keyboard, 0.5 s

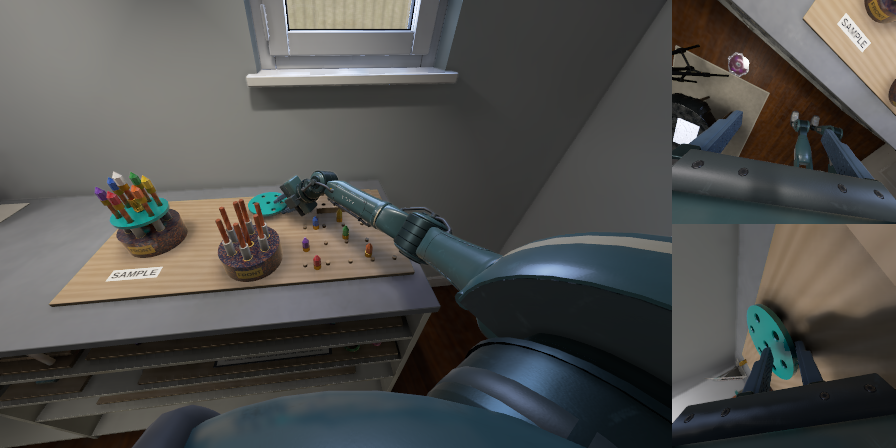R -179 449 623, -71 62 35, 55 79 -28, 32. L -542 193 95, 0 100 0, 85 0 52, 110. Base. Head -32 40. Camera 490, 0 65 76, 100 0 0

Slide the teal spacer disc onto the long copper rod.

R> f1 x32
